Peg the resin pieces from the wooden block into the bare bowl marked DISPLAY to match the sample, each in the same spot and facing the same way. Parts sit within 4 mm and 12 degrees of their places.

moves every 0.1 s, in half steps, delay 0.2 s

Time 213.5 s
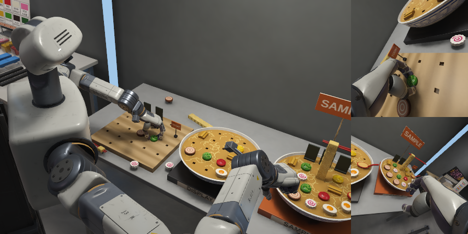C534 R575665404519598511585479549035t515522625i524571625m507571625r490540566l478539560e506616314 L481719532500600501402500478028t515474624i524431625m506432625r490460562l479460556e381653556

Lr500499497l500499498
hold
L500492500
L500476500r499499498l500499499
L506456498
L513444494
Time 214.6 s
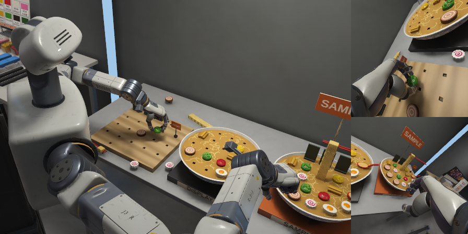C534 R575665404519598511585479549035t515522625i524571625m507571625r490540566l478539560e506616314 L486703529500600501402500478028t515475624i524431625m506432625r490458556l478458551e386653557

L576432469
L583450466
L592472461e612518479
L598490459500502500500
L600498458
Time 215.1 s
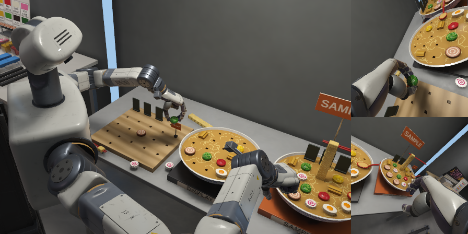C534 R575665404519598510585479549035t515522625i524571625m507571625r490540566l478539560e506616314 L503686522500600501402500478028t515475624i524431625m506432625r490457556l478458551e412661555

L598504459
L598508459
L595510461
L589514464
L565524473
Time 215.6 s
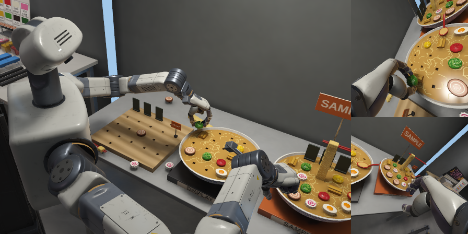C534 R575665404519598510585479549035t515522625i524571625m507571625r490540566l478539560e506616314 L531684511499600500402499479028t515475624i524431625m506432625r490457556l478458551e439664545

L534534488
L509534498
hold
hold
hold
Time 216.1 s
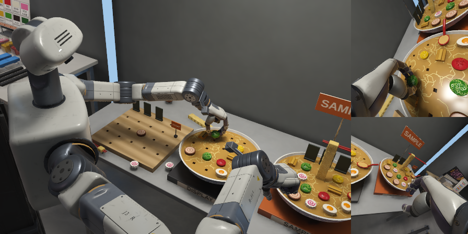C534 R575665404518598511585479549035t515522625i524571625m507571625r490540566l478539560e506616314 L545690505499600501402499479028t515475624i524431625m506432625r490457556l478458551e450665536

hold
L500504500
L500508503499500498500
L498510501
L498508501
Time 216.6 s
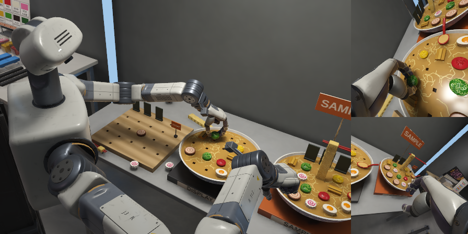C534 R575665404518598511585479549035t515522625i524571625m507571625r490540566l478539560e506616314 L545691505500600501402500479028t515475624i524431625m506432625r490457556l478458551e450666536

L500506500
L500506500
L500506500
L500506500
L500506500
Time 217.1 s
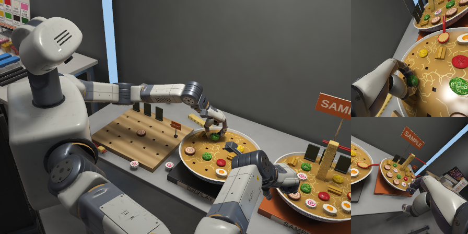C534 R575665404519598511585479549035t515522625i524571625m507571625r490540566l478539560e506616314 L545693505500600500402500479028t515475624i524431625m506432625r490457556l478458551e449667536

L500508500
L500508500
L500510500
L500510500
L500510500
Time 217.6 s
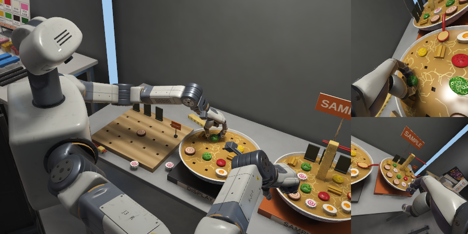C534 R575665404519598511585479549035t515522625i524571625m507571625r490540566l478539560e506616314 L545695505500600500402500479028t515475624i524431625m506432625r490457556l478458551e448668536

L500508500
hold
hold
Lt502489498i499506499m500505499
Lt500501500i500501500m500501500
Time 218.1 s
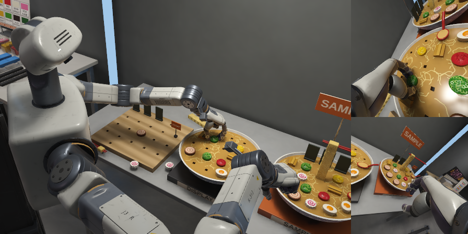C534 R575665404519598511585479549035t515522625i524571625m507571625r490540566l478539560e506616314 L545697505500600500402500479028t515475624i524431625m506432625r490457556l478458551e448669536

Lt500502500i500498500m500498500
Lt500504500i500496500m500496500
Lt500505500i500494500m500493500r500501502l500501501
Lt500506500i500493500r500502506l501503503
Lt500506500i499494500r500502506l501502506
Lt500505500m500498500r500502504l501501504
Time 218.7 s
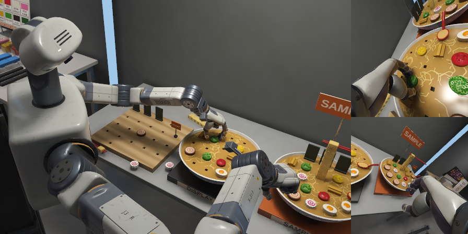C534 R575665404519598511585479549035t515522625i524571625m507571625r490540566l478539560e506616314 L545697505500600500402500479035t515478624i524427625m506428625r490458556l478458551e448669536

Lt500504501i499497500r500500505l500500502
Lr500500504l500500502
L500492500t500498500i501500500m501500500l500501504
L500474500t500493500i500504500m500503500r500500501l501501502e507484505
L500458500t501487498i500507500m500506499r500500497l501500499e509476508
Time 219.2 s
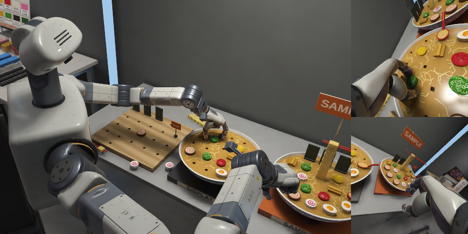C534 R575665404519598511585479549035t515522625i524571625m507571625r490540566l478539560e506616314 L545697505500600500402500479046t515483624i523421625m506424625r490460564l478460556e448669536

L500454500t501486497i499508499m500507498
L499464498t500504500i501500500m500498500r500500501l500500502
L500480500i501497500m500495501r500500502l500500502
L500496500t499511502
Lr500500501l500500501
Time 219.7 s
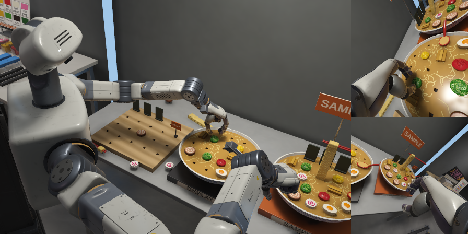C534 R575665404519598511585479549035t515522625i524571625m507571625r490540566l478539560e506616314 L544688505500600500402500479027t516471622i523428625m506430624r490460563l479461557e450664537

hold
L500500500
R500490500e500490500 L500490500e500490500
R500476500e500474500 L500476500e500474500
R500458500e500460500 L500458500e502460499
R499448498e500454500 L500448500e503452500
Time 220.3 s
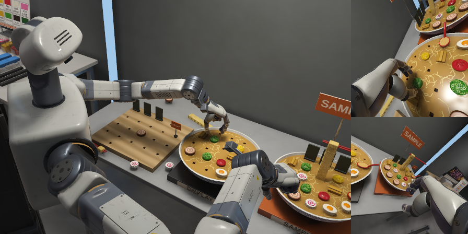C534 R575665404518598511585479549035t515522625i524571625m507571625r490540566l478539560e506615314 L544687505500600500402500479043t515482624i524424625m506424625r490460566l478461560e450663537

R499446498e500454500 L500446500e503452500
R500452500e500454500 L500452500e503452500
R501456502e501456502 L500456500e500456500
R501458502e501456502 L500456500e500456500
R500464500e501458502 L500464500e499460498
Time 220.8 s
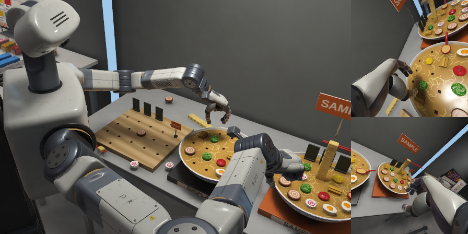C534 R575652404519598511585479549035t515522625i524571625m507571625r490540566l478539560e506604313 L545674505500600500402500479043t515482624i524424625m506424625r490460566l478461560e450652537

R500478500e501466502 L500478500e497470500
hold
R500500500
hold
hold
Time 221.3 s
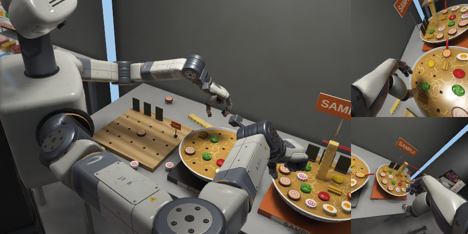C534 R575645404518598511585479549035t515522625i524571625m507571625r490540566l478539560e506595314 L544667505500600500402500479043t515482624i524424625m506424625r490460566l478461560e450643537

hold
L475496510500502500500t500505500i500496500m500495500
L451494522500506500500
L424494536500508500500t500504500
L406494543500512500500
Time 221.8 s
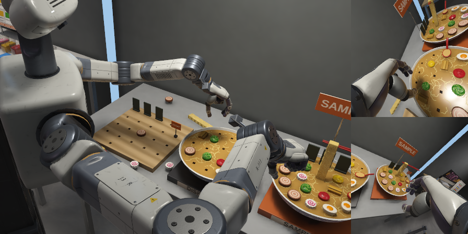C534 R575645404518598511585479549035t515522625i524571625m507571625r490540566l478539560e506595314 L544667505500600500402500479043t515482624i524424625m506424625r490460566l478461560e449643538

L396494546498514501500
L396494546498516501500
L394496547498518501500
L394498547500520500500
L393502549500520500500e366452532
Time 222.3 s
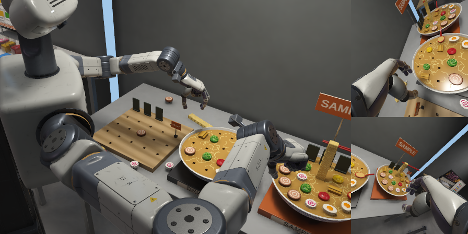C534 R575645404519598511585479549035t515522625i524571625m507571625r490540566l478539560e506595314 L522665515501600500401501488052t515487624i524420625m506419625r490460566l478461560e425643551

L394510547500520503500e367438523
L402532544498520501500
L411556539498520501500
L421574536498518501500
L431584533500516500500
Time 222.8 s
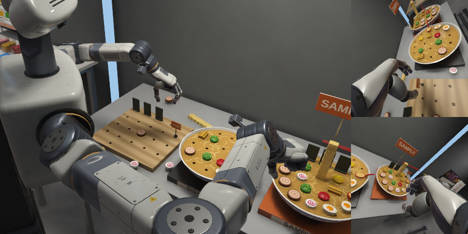C534 R575645404519598511585479549035t515522625i524571625m507571625r490540566l478539560e506595314 L492668529501600500400500508052t515487624i524420625m506419625r490460566l478461560e390630558

L437594531500516500500
L440596528500516500500
L440596528500514500500
L443592525500512500500
L463578518500508500500
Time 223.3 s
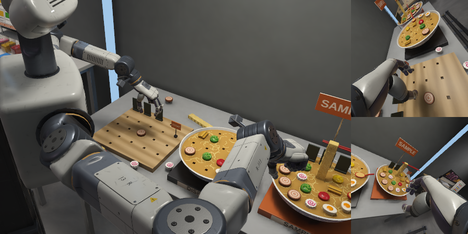C534 R575645404518598511585479549035t515522625i524571625m507571625r490540566l478539560e506595314 L474690537500600500403500523052t515487624i524420625m506419625r490460566l478461560e373618557

L484558508500504500500
L496532501
L499512498
hold
hold
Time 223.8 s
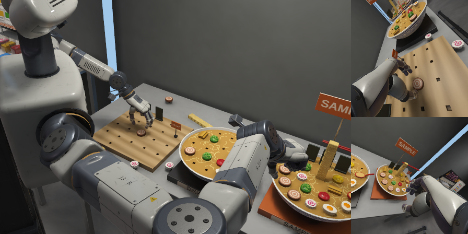C534 R575645404519598511585479549035t515522625i524571625m507571625r490540566l478539560e506595314 L465708541501600500404501530052t515487624i524420625m506419625r490460566l478461560e372619556

hold
L503516503501502502500
L504532505
L503540503
L501536502
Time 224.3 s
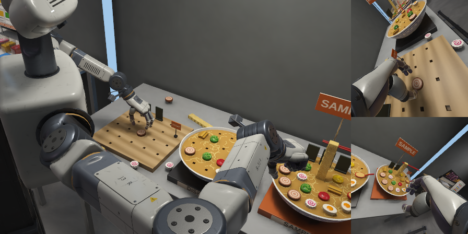C534 R575645404519598511585479549035t515522625i524571625m507571625r490540566l478539560e506595314 L466709541500600500405500530052t515487624i524420625m506419625r490460566l478461560e372620556

L498530501
L497526500
L499516498
hold
hold
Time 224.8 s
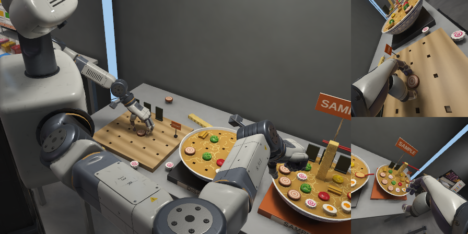C534 R575645404519598511585479549035t515522625i524571625m507571625r490540566l478539560e506595314 L466718541500600500405500530052t515487624i524420625m506419625r490460566l478461560e374626555

hold
Lt500494500i500505500m500505500
hold
Lt500494500
Lt500495500i500505500m500504500
Lt500496500m500504500
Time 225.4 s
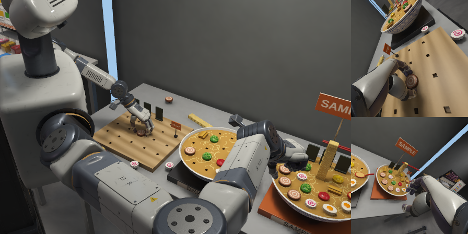C534 R575645404519598511585479549035t515522625i524571625m507571625r490540566l478539560e506595314 L466719541500600500405500530043t515482624i524424625m506424625r490460566l478461560e374627555

Lt500496500i500504500m500504500
Lt500501500i499499500m500504500
Lt500494499i499502500m500501500
Lt501485497i499506499m500505498r500500498l501500498
Lt502478495i499510498m500508497r500500497
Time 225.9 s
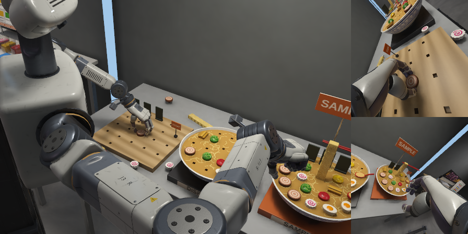C534 R575645404519598511585479549035t515522625i524571625m507571625r490540566l478539560e506595314 L466719541500600500405500530039t515481625i524427625m506428625r490460566l478461560e374627555

Lt502480495l501500497
Lt501480495i499511498m500510497r500500497l501500497
Lt501480495r500500497
Lt501479495l501500498
Li498512498r500500497l500500498
Lt502478494m499511497l500500498
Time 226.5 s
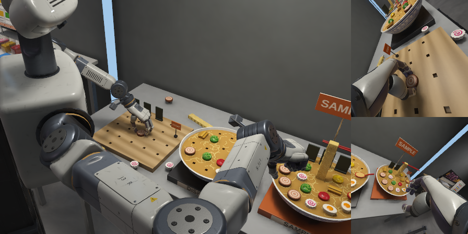C534 R575645404519598511585479549035t515522625i524571625m507571625r490540566l478539560e506595314 L466719541500600500405500530035t515478624i524428625m506428625r490460562l479461556e374627555

Li498512497r500499497l500500498
Lt502477494l500499498
L501492502r500499498
L501474502
L506454495
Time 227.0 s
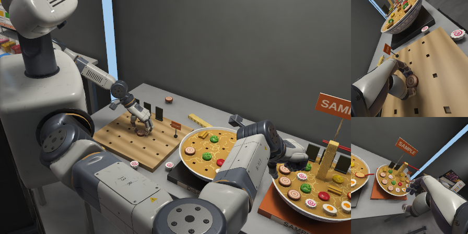C534 R575645404519598511585479549035t515522625i524571625m507571625r490540566l478539560e506595314 L466719541500600500405500530035t515478624i524428625m506428625r490460558l479461553e374627555

L513438481r499499499l500499499
L526430466
L539424450
L550420438r500498499l500499499
L552422434
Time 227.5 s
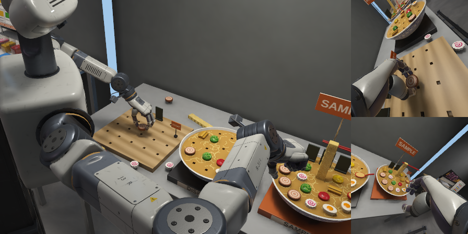C534 R575645404519598511585479549035t515522625i524571625m507571625r490540566l478539560e506595314 L469707538500600501405500530035t515478624i523428625m505428625r490459557l478459551e374622556

L554430430
L559438426e562550504
L564450420
L568470416
L570488412
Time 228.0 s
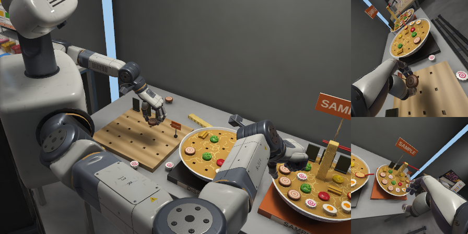C534 R575645404519598511585479549035t515522625i524571625m507571625r490540566l478539560e506595314 L482688520500600500405500530035t515478624i523428625m505428625r490457556l478458550e383631557

L572496411
L570500409
L569502410500502500500
L570504409
L570506412
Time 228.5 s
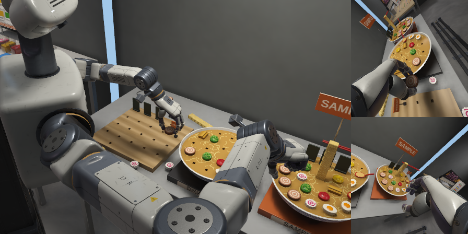C534 R575645404519598510585479549035t515522625i524571625m507571625r490540566l478539560e506595314 L500684498499600500405499530035t515478624i523428625m505428625r490457556l478458550e410649551

L569508410
L564510417
L551520436
L526534466
L507534489
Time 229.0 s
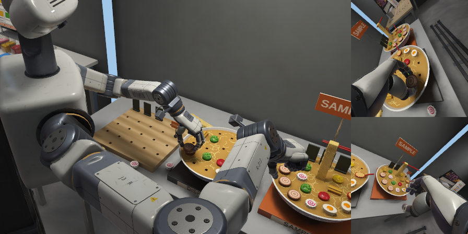C534 R575645404519598510585479549035t515522625i524571625m507571625r490540566l478539560e506595314 L517685476499600500405499531035t515478624i523428625m505428625r490457556l478458550e436659536

hold
hold
L500500500
hold
hold
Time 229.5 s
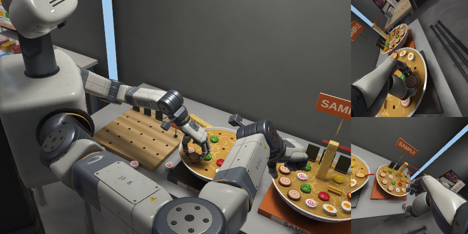C534 R575645404519598511585479549035t515522625i524571625m507571625r490540566l478539560e506595314 L522691470499600500405499531035t515478624i523428625m505428625r490457556l478458550e439662532

hold
L498502501
L500504500
L500506500
L500506500499498498500
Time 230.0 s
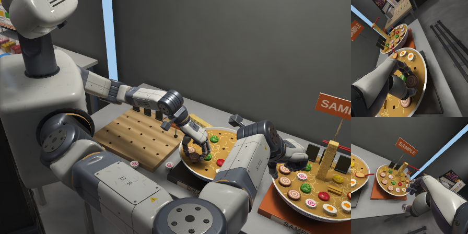C534 R575645404519598511585479549035t515522625i524571625m507571625r490540566l478539560e506595314 L522691470500600500405500531035t515478624i523428625m505428625r490457556l478458550e439662532

L500508500
L500506500
L500506500
L500506500
L500506500
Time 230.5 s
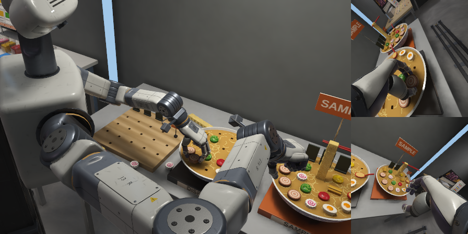C534 R575645404519598511585479549035t515522625i524571625m507571625r490540566l478539560e506595314 L522693470500600500405500530035t515478624i523428625m505428625r490457556l478458550e438663531

L500506500
L500506500
L500508500
L500510500
L500510500
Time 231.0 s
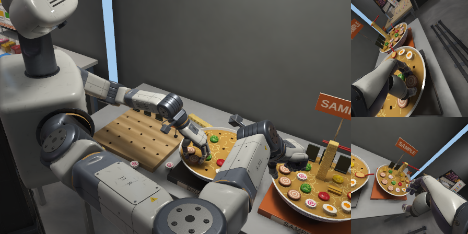C534 R575645404519598511585479549035t515522625i524571625m507571625r490540566l478539560e506595314 L522694470500600500405500530035t515478624i523428625m505428625r490457556l478458550e438663531

L500510500e500496503
L500510500
L500506500
L500504500
hold
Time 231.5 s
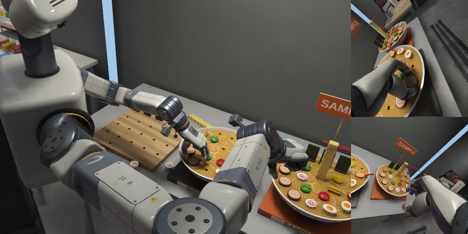C534 R575645404519598511585479549035t515522625i524571625m507571625r490540566l478539560e506595314 L522697470500600500405500530035t515478624i523428625m505428625r490457556l478458550e437663531

hold
L500500500
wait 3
Lt500486497i499507499m501506498
Lt500498500i500501500m500501500
Lt500502500i500498500m500498500
Lt500504500i500496500m499496500
Lt500508500i500493500m500493500r500501501l500501501
Li500493500m500493500r500501502l501503503
Li500497500m501496500r500502506l500501504
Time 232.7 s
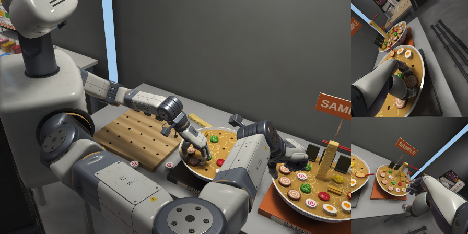C534 R575645404519598511585479549035t515522625i524571625m507571625r490540566l478539560e506595314 L522697470500600500405500530040t515481625i524426625m506426625r490457556l478458550e437663531

Lr500501504l501502504
Lt501503500r500503504l501501505
Lt501504500r500501505l501501504
L500494500l500500503
L500480500
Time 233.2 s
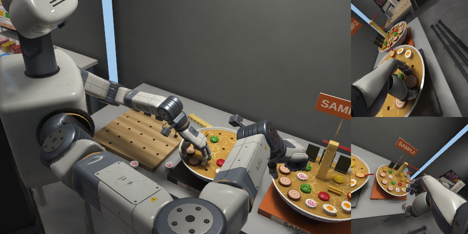C534 R575645404518598511585479549035t515522625i524571625m507571625r490540566l478539560e506595314 L522697470500600500405500530050t514485624i524420625m506420625r490459561l479461555e437663531

L496468508l500500502
L494464531502494499500t500501500r500500501
L490470560502488499500t500498500
L485484587500484500500
L482492605498482501500
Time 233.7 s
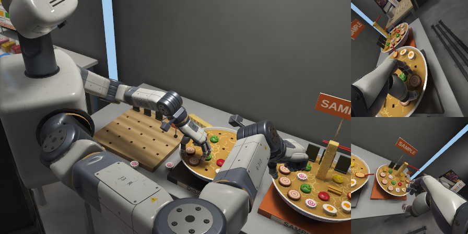C534 R575645404519598511585479549035t515522625i524571625m507571625r490540566l478539560e506595314 L522691473501600500404501529053t515488625i524421626m506420625r490460565l479461560e437661533

L480496609498480501500
L480496609500478500500
L482496608500478500500
L482496608501476502500
L482498610501474502500e448468532
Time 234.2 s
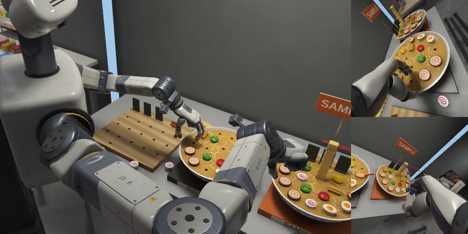C534 R575645404519598511585479549035t515522625i524571625m507571625r490540566l478539560e506595314 L517689498501600500401501512051t515486625i524421626m506420625r490460566l479461560e423656544

L482500608500474500500
L482498610500472500500
L482500608500470500500
L482500608500468500500
L482500608500466500500
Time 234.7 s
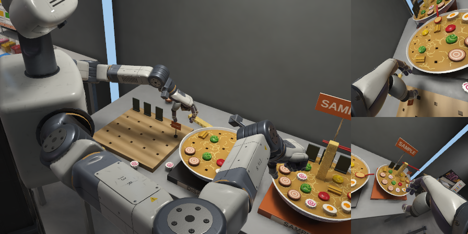C534 R575645404519598511585479549035t515522625i524571625m507571625r490540566l478539560e506595314 L512688527500600500401500489051t515486625i524421626m506420625r490460566l479461560e410649551

L480500609501466502500
L482502610503466500500
L480504609502466499500
L480506609500468500500
L482512608500470500500
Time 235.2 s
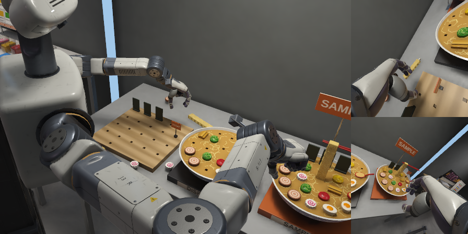C534 R575645404519598511585479549035t515522625i524571625m507571625r490540566l478539560e506595314 L508688555500600500408500460051t515486625i524421626m506420625r490460566l479461560e402644554

L482518605500470500500
L482524605501472502500e507496502
L482528605503472500500e513498500
L482532602502474499500e519504498
L483538599500476500500
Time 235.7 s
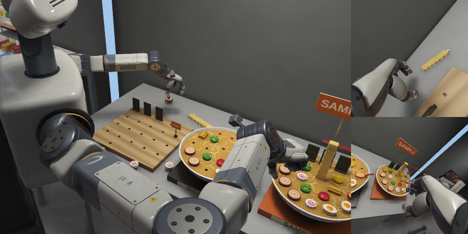C534 R575645404519598511585479549035t515522625i524571625m507571625r490540566l478539560e506595314 L503692584500600499423499436051t515486625i524421626m506420625r490460566l479461560e402643555

L484540601500476500500
L486540599502476499500
L484542598503478500500
L487542583503482500500
L492544550503488500500
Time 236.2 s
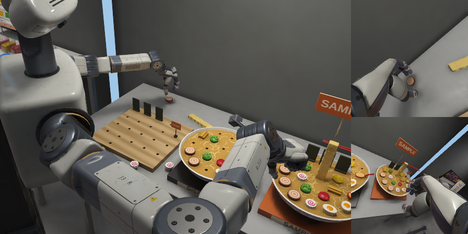C534 R575645404519598511585479549035t515522625i524571625m507571625r490540566l478539560e506595314 L498701610500600499439499421051t515486625i524421626m506420625r490460566l479461560e410645553

L498538523503494500500
L501522507
hold
hold
hold
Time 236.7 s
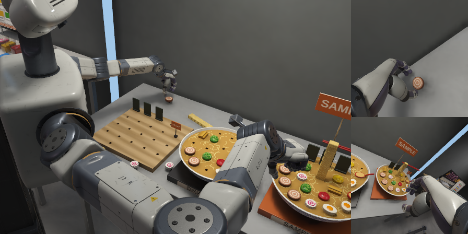C534 R575645404519598511585479549035t515522625i524571625m507571625r490540566l478539560e506595314 L496711623500600499447499415051t515486625i524421626m506420625r490460566l479461560e420647550

L502516499i500499500
L502532499
L502538499
L502532499
L502528499
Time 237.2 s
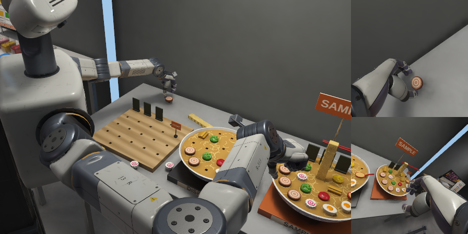C534 R575645404519598511585479549035t515522625i524571625m507571625r490540566l478539560e506595314 L496713623500600500447500415051t515486625i524420625m506420625r490460566l479461560e422648549

L502526499
L500516500
hold
hold
hold
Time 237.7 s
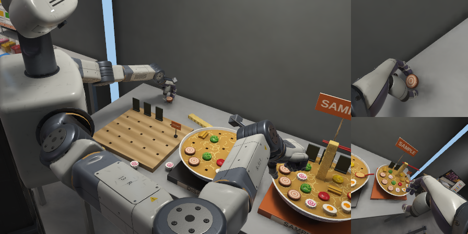C534 R575645404519598511585479549035t515522625i524571625m507571625r490540566l478539560e506595314 L496721622500600500447500415052t515486625i524420625m506420625r490460566l479461560e426649547

Lt500495500i500505500m500505500
hold
Li500505500m500505500
Lt500496500i500505500m500505500
Lt500496500i500505500m500505500
Lt499496500i500505500m500505500
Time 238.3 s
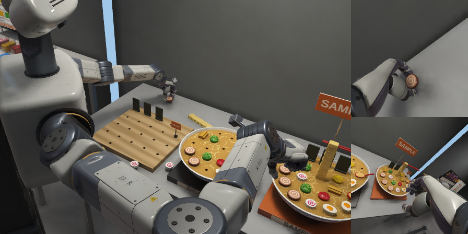C534 R575645404519598511585479549035t515522625i524571625m507571625r490540566l478539560e506595314 L496721622500600500447500415043t515482625i524424626m506425625r490460566l479461560e426649547

Lt500499500i500501500m500501500
Lt500490498i500504499m500503499r500500499l500500499
Lt502481496i499508498m500507498r500500497l501500497
Lt502476493i499511497m500510496
Lt502478494m500511496r500500497
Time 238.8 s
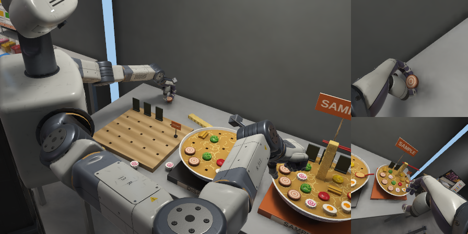C534 R575645404519598511585479549035t515522625i524571625m507571625r490540566l478539560e506595314 L496721622500600500447500415038t515481625i524428626m506428625r490460566l479461560e426649547

Lt502477494i498513497m499512496r500500497l501500497
hold
Lr500500497
Lr500500497l500500498
hold
